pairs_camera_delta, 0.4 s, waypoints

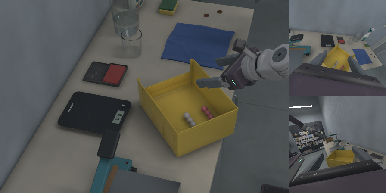R 326 -350 1625, -59 62 -51, -80 -41 44, 110. L 179 -65 1304, -55 4 83, 62 -65 45, 81. Camera 1209, -4 -72 -70

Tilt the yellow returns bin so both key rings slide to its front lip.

R: position x=-2 y=+1 z=+0 | L: position x=-60 y=+82 z=+64 rotation rx=-12.8 ry=+14.2 rz=+4.8 grip=-22
